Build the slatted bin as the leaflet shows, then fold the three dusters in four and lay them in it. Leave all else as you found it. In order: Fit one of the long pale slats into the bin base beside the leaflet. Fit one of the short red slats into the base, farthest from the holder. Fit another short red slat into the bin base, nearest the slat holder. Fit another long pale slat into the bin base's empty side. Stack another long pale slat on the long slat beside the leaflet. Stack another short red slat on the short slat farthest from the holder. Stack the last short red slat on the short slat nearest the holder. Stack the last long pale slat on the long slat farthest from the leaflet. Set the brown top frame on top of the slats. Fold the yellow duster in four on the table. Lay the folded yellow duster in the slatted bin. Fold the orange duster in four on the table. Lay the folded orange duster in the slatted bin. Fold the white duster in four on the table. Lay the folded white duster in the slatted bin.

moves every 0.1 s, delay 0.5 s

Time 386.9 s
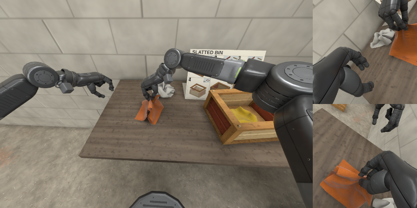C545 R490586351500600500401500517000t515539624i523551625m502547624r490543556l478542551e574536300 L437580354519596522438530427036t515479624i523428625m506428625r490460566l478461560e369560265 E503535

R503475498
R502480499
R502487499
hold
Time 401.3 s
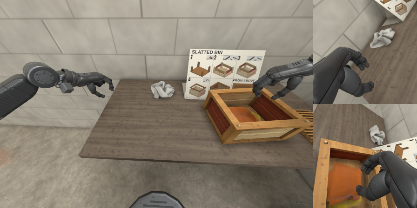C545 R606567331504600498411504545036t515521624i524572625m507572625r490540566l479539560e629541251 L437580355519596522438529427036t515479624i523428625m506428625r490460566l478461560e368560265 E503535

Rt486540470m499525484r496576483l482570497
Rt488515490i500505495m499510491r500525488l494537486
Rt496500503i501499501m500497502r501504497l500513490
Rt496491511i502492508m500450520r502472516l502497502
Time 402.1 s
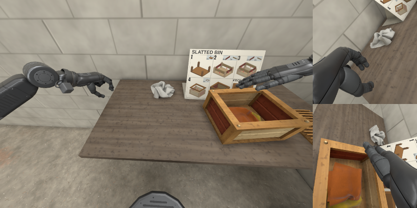C545 R606567331504600498411504545028t559601576i527640601m504648608r483637605l459617591e629541251 L437580355519596522438529427036t515479624i523428625m506428625r490460566l478461560e368560265 E503535

Rt494496501m500499488l505495471
Rt499497501m500500493l499501490
Rt500497501m500501495r500500498
R499501499500497500500t500498500l501500498
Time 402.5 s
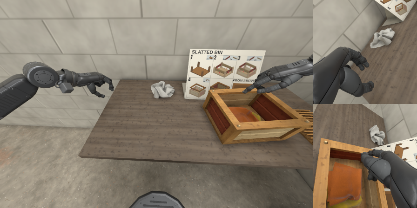C545 R606567331504600498411504545000t539583593i529615620m506540580r490538581l474542585e629541251 L437580355519596522438529427036t515479624i523428625m506428625r490460566l478461560e368560265 E503535

R497504499500493499500l501500499
R496507498500488499500
R495509498500484499500
R495510498499482499500
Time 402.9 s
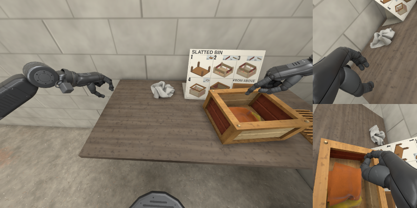C545 R606567331504600498411504545000t533579594i529610621m506540565r490537559l477537556e629541251 L437580355519596522438529427036t515479624i523428625m506428625r490460566l478461560e368560265 E503535

R494511498499482499500
R494510498500482499500
R494511497500482499500
R494516497500484499500
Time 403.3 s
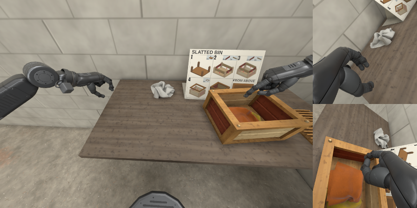C545 R605570331505600499405505532000t533578594i529610621m506540564r490537559l478537555e628541253 L437580355519596522438529427036t515479624i523428625m506428625r490460566l478461560e368560265 E503535

R494523497499486499500e497503506
R494529497500491499500
R495532497
R496535497
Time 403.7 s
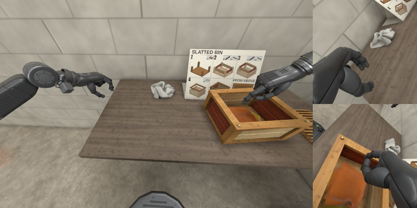C545 R603575330507600500401507507000t533578594i529610621m506540564r490537559l478537555e626542258 L437580355519596522438529427036t515479624i523428625m506428625r490460566l478461560e368560265 E503535

R496534497
R497532497
R498528498
R498525498
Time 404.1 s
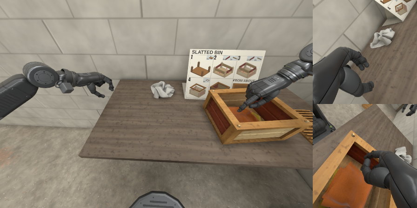C545 R601586329508600501401508494000t533578594i529610621m506540564r490537559l478537555e626545259 L437580354519596522438530427036t515479624i523428625m506428625r490460566l478461560e369560265 E503535

R498521499e500504501
R499516499
R499511499
hold
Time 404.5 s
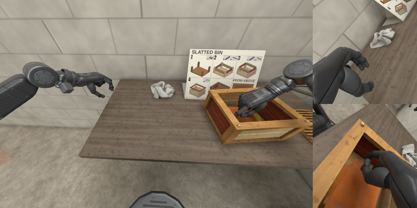C545 R600599329508600500401508494000t533578594i529610621m506540564r490537559l478537555e627549258 L437580355519596522438529427036t515479624i523428625m506428625r490460566l478461560e368560265 E503535

R500501499
R500499499
hold
hold
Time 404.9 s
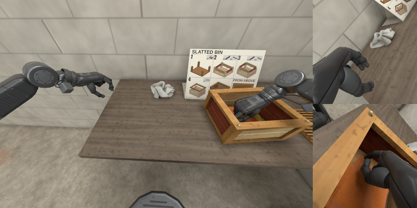C545 R599606329508600501401508494000t533578594i529610621m506540564r490537559l478537555e627551258 L437580354519596522438529427036t515479624i523428625m506428625r490460566l478461560e368560265 E503535

R500500499
R500501499
R500503499
R499504500
R499504500
R499503500
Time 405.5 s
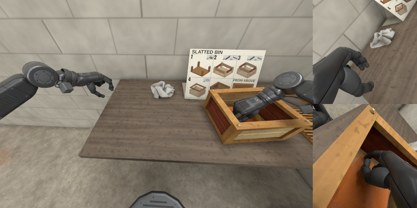C545 R599607329508600501400508494000t533578594i529610621m506540564r490537559l478537555e628551258 L437580354519596522438530427036t515479624i523428625m506428625r490460566l478461560e368560265 E503535

R500503499
R500503499
R500502499
hold
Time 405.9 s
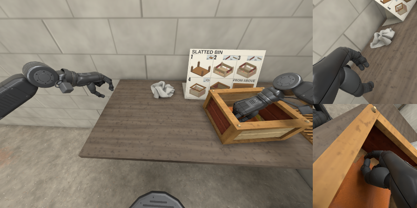C545 R599608329508600501400508494000t533578594i529610621m506540564r490537559l478537555e627552258 L437580354519596522438530427036t515479624i523428625m506428625r490460566l478461560e368560265 E503535

R499500499
hold
hold
hold
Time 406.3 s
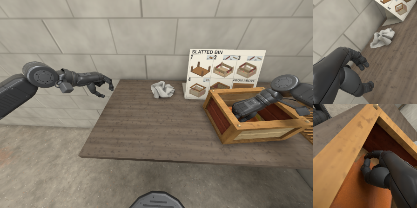C545 R599610329508600501400508494000t533578594i529610621m506540564r490537559l478537555e627552258 L437580354519596522438530427036t515479624i523428625m506428625r490460566l478461560e368560265 E503535

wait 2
R501500499
R502500498
R504500497
R505500496
R506500496
R506500496
R506500496i501498501
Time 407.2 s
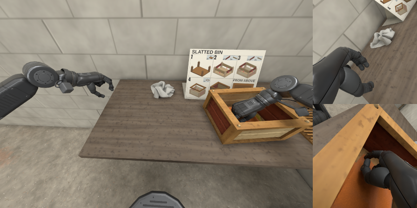C545 R599610329508600501400508494000t533578594i529610621m506540564r490537559l478537555e627552258 L437580354519596522438530427036t515479624i523428625m506428625r490460566l478461560e368560265 E503535

R506500497
R506500497
R506500496i500497501
R506500496i500496501
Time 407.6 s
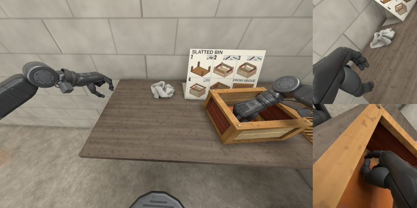C545 R601611328508600501400508494000t533578594i529611621m506540564r490537559l478537555e628553257 L437580354519596522438530427036t515479624i523428625m506428625r490460566l478461560e369560265 E503535

R506500496
R506500496
R506500496i500497501
R505500497
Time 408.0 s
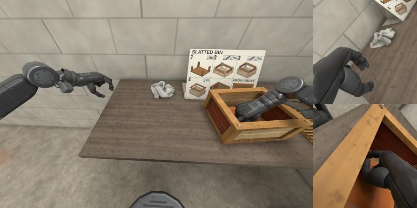C545 R603611327507600501400508494000t533578594i529612621m506540564r490537559l478537555e629553256 L437580354519596522438530427036t515479624i523428625m506428625r490460566l478461560e369560265 E503535

R504500498
hold
Ri499497502
hold
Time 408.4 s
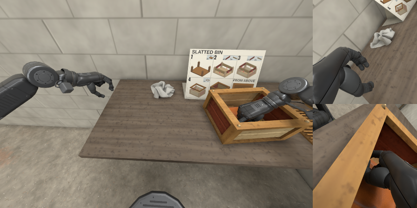C545 R605611325507600501400507494000t533578594i529610621m506540564r490537559l478537555e629553254 L437580354519596522438530427036t515479624i523428625m506428625r490460566l478461560e369560265 E503535

hold
hold
R500496499
R500492499
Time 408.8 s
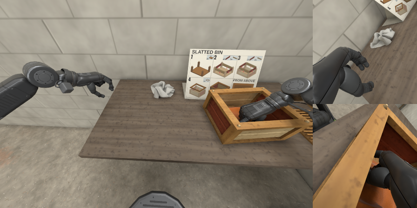C545 R607611325507600500400507494000t533578594i529610621m506540564r490537559l478537555e629553254 L437580355519596522438530427036t515479624i523428625m506428625r490460566l478461560e369560265 E503535

R500485500500500499500i500497500
R499478501i500501499
R498471502i501503499
R497466503
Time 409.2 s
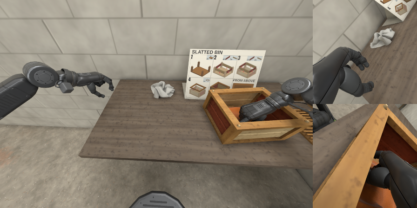C545 R607610325507600500400507494000t533578594i528609622m506540564r490537559l478537555e629553254 L437580355519596522438530427036t515479624i523428625m506428625r490460566l478461560e369560265 E503535

R496463503
R497463504
R497463504e495485509
R497464505500502500500
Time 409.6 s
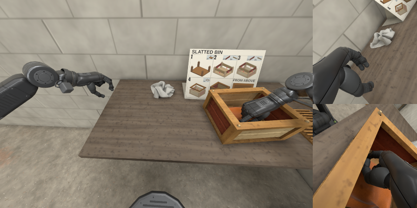C545 R606603325508600500400508494000t533578594i528609622m506540564r490537559l478537555e629551254 L437580354519596522438529427036t515479624i523428625m506428625r490460566l478461560e368560265 E503535

R497467508500507500500
R497472512500512501500
R497475514500516501500
R496476515500518501500
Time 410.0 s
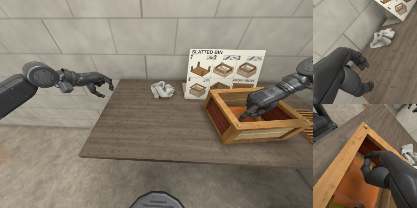C545 R605589327508600500400508494000t533578594i529610622m506540564r490537559l478537555e628547256 L437580355519596522438529427036t515479624i523428625m506428625r490460566l478461560e368560265 E503535

R497478515501518501500
R497478514501517501500
R498482511501515500500
R498486508500511500500
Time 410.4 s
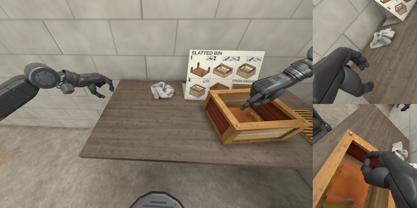C545 R604578332507600499401507508000t533578594i529610622m506540564r490537559l478537555e626544259 L437580355519596522438529427036t515479624i523428625m506428625r490460566l478461560e369560265 E503535

R498492505
R499496502500502500500
hold
R500499498
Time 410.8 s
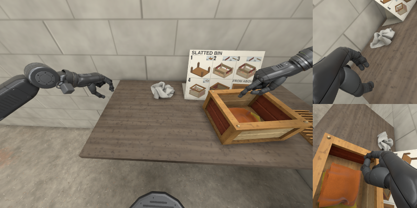C545 R603570337506600498405506531000t533578594i529610622m506540564r490537559l478537555e625541261 L437580355519596522438530427036t515479624i523428625m506428625r490460566l478461560e369560265 E503535

hold
hold
L505501504497499497500t500505500i500495500m500495500
L510503511494498494500t500507500i500493500m500493500
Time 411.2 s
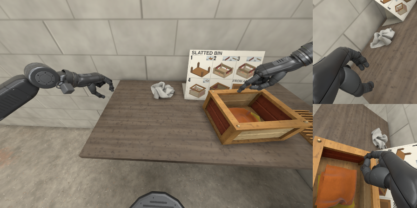C545 R603568339506600497407506536000t533578594i529610622m506540564r490537559l478537555e624540261 L437580355519596522438529427036t515479624i523428625m506428625r490460566l478461560e369560265 E503535

L518507519490498491500
L523508524488497489500
L526509526486496487500
L526509526486496486500
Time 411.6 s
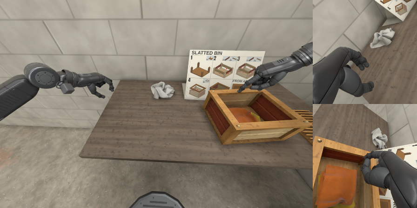C545 R603568339506600498407506536000t533578594i529610622m506540564r490537559l478537555e625540261 L437580355520596522439529426038t515480624i523427625m506427625r490460566l478461560e369561266 E503535

L525510526486496486500
L525510526486496487500
L526511526487496487500
L527513526487496486500
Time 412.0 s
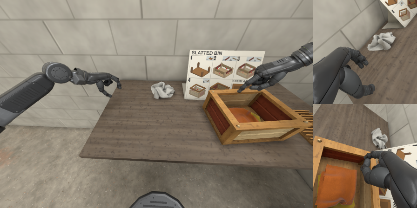C545 R603568339506600498407506536000t533578594i529610622m506540564r490537559l478537555e625540261 L446584364533594507446525420050t515485624i523421625m506421625r490460566l478461560e376564277 E503535

L528517525487495486500
L528520525488493486500
L529523524489492486500
L529524523489492486500
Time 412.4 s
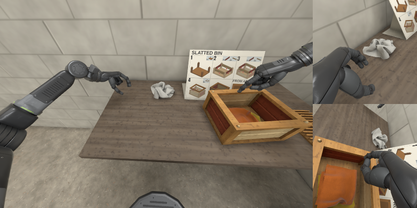C545 R603568339506600498407506536000t533578594i529610622m506540564r490537559l478537555e625540261 L457588374550586491454518413050t515485624i523421625m506421625r490460566l478461560e387568289 E503535

L531525522488493486500e538514517
Re499497500 L531524521489493487500e540512516
L528520514492494490500e533510511
L525514506496496494500
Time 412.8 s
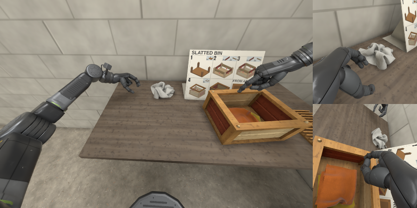C545 R603568339506600498407506536000t533578594i529610622m506540564r490537559l478537555e625540261 L469595383567572482464510407050t515485624i523421625m506421625r490460566l478461560e401574297 E503535

L521510499
L519509496500499499500
L518509495
L519509494
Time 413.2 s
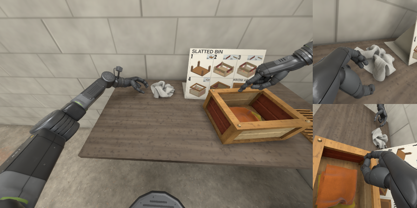C545 R603567338506600498407506536000t533578594i529610622m506540564r490537559l478537555e624538260 L482604391580556478473501404050t515485624i523421625m506421625r490460566l478461560e415578302 E503535

L516506494
L510504496
L505501497
hold
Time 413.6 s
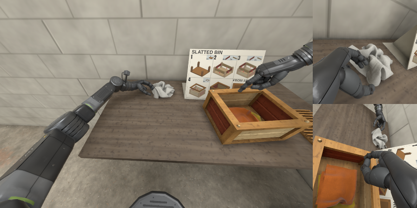C545 R603568338506600498407506536000t533578594i529610622m506540564r490537559l478537555e624539260 L490608391582554479475500403050t515485624i523421625m506421625r490460566l478461560e420582303 E503535

hold
hold
hold
hold
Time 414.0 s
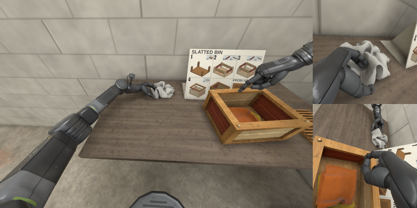C545 R603568338506600498407506536000t533578594i529610622m506540564r490537559l478537555e624539260 L495610389582554479475500403050t515485624i523421625m506421625r490460566l478461560e421583303 E503535

L497499499
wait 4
L500498499t500494500i500505500m500505500
L501498498
Li500505500m500505500
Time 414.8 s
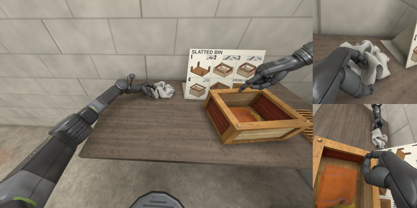C545 R603568338506600498407506536000t533578594i529610622m506540564r490537559l478537555e624539260 L495611389582554479475500403050t515485624i523421625m506421625r490460566l478461560e421583303 E503535

L501499498t500496500i500505500m500505500
L501499498t500496500i500505500m500505500
L502499498i500505500m500505500
L501499498500501500500t500496500i500505500m500505500
L501499498t500496500i500505500m500505500
Lt500496500i500505500m500505500
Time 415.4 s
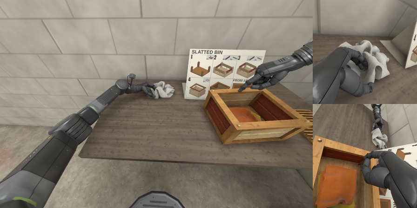C545 R603568338506600498407506536000t533578594i529610622m506540564r490537559l478537555e624539260 L495610389582554479475500403039t515480624i523426625m506426625r490460566l478461560e421583303 E503535

Lt500496500i500505500m500505500
Lt500495500i500505500m500505500
Lt500495500i500505500m500505500
Lt500495500i500505500m500505500
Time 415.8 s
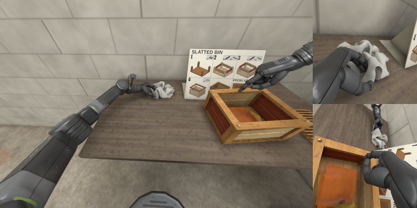C545 R603568338506600498407506536000t533578594i529610622m506540564r490537559l478537555e624539260 L496611389581554479475500403030t515476624i523432625m506432625r490460566l478461560e421583303 E503535

Lt500495500i500505500m500505500
Lt500495500i500505500m500506500
Lt500495500i500506500m500506500
Lt500495500i500506500m500506500
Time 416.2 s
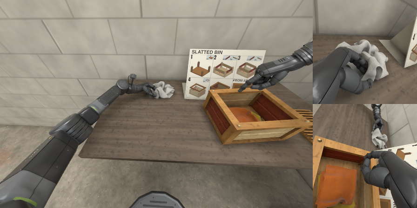C545 R603568338506600498407506536000t533578594i529610622m506540564r490537559l478537555e624539260 L496611389581554479475500403017t515470624i523439625m506439625r490460566l478461560e422583303 E503535

Lt500495500i500506500m500506500
L498494498500500501500t500493499i500507498m500506499
L497489497500501502500t500494499i499504499m500503499
L495480496501502504500t500486496i498506498m499507496r500500499l500500499
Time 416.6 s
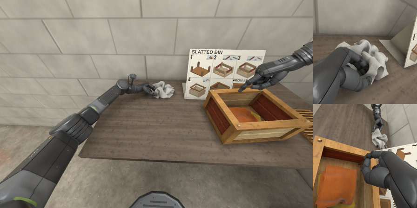C545 R603568338506600498407506536000t533578594i529610622m506540564r490537559l478537555e624539260 L496611389581554479475500403004t515465625i524445626m506446626r490460566l478461560e422583303 E503535

L493475494502503506500t501478492i497509496m498511494r500500497l501500497
L492471494502503507500t502473490i496512495m498514493
L493472494502503507500r500500497l501499497e490478504
L494476495502503505500r500500497l501500498
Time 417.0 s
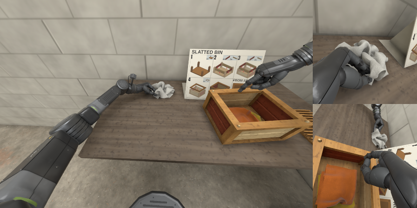C545 R603568338506600498407506536000t533578594i529610622m506540564r490537559l478537555e624539260 L496610388581555479475500403000t515465626i525450625m507449627r490460566l478461560e421582303 E503535

L495482496501502504500l500500498
L496490497m503510494r500500497l500500498
L498494498500501501500l500500498
L499498499m503509494r500499497l500499498
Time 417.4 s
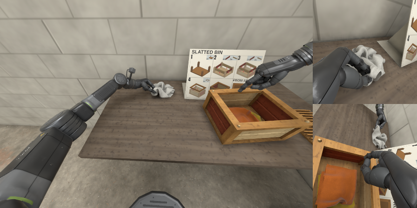C545 R603568338506600498407506536000t533578594i529610622m506540564r490537559l478537555e624539260 L494601387575562477471500404000t515463626i524450626m504449627r490460563l479461557e416575304 E503535

Ll500499498
Lr500499498
Ll500499499
Lr499499499l500499499
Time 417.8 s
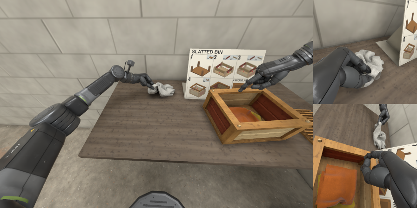C545 R603568338506600498407506536000t533578594i529610622m506540564r490537559l478537555e624539260 L492595386572565476469499405000t515461625i523449626m502453626r490460560l479460554e414572304 E503535

Rt500495507i499500500m500499503 Lr499499499
Rt497476522i497498501m500498519r500501501
Rt491442532i496497502m500523551r500500502l500501501 Lr500499499
Rt487431524i496496503m500554556r500501505l501500501
Rt486438508m501565538l501501504
Rt490460496m501545510
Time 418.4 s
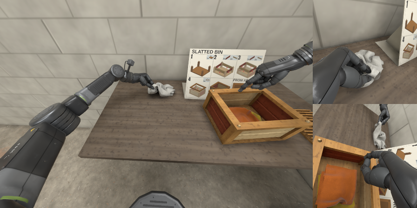C545 R603568338506600498407506536000t533578594i529610622m506540564r490537559l478537555e624539260 L492595386571566476468499405000t515461625i524449626m502453625r490459557l478459552e415571304 E503535

Rm501521499
Ri500502499r500501501
Rr500501501l500501501
Rr500501501
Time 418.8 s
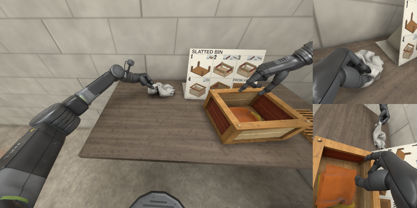C545 R603568338506600498407506536059t523517628i525607624m505573623r490538562l478538556e624539260 L492595386571566476468499405000t515461625i524449626m502453625r490457556l478458551e415571304 E503535

R498498499500501501500t500509501i500497500m500495500r500501502 L499496498501500501500
R495496500499502501500t500515501i500492500m500489500 L498490497502502503500
R491493500496504502500t500515501i500492499m500487500 L497481495502504506500
R487489501494506504500t500513500i500494498m500487500 L495473493503507509500
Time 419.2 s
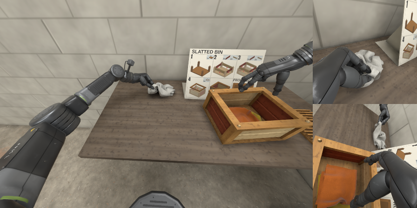C545 R603568338506600498407506536096t515488623i524603625m506606625r490539564l479539559e624539260 L492595386571566476468499405000t515461625i524449626m502453625r490457556l478458551e415571304 E503535

R485487502493507505500t499513500i500493499m500488500 L495467492504508512500
R484487502493508505500t499514500i500489500m500488500 L495465491504509513500
R483487502492508505500t500513500i500487500m500488500 L495464490504509513500
R484487502492508505500t500510500i500488500m500488500 L495465490504509513500
